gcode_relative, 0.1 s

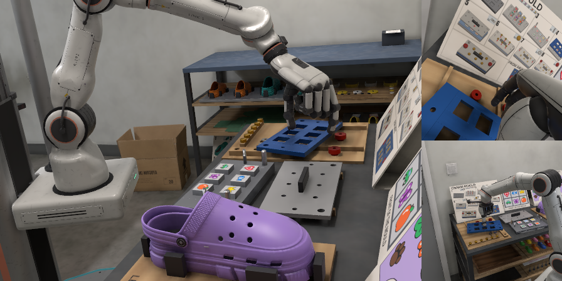R 704 -60 860, -1 1 -100, 81 -59 -2, 58, tips 21 12 177, 22 121 178, 9 61 105, -14 58 92, -31 56 84. Base. Camera 481 -1199 1224, -3 95 -31, 99 0 -11

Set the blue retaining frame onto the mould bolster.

M100 (ring) 0.0 -1.0 0.8
M100 (little) 0.8 -1.1 0.4
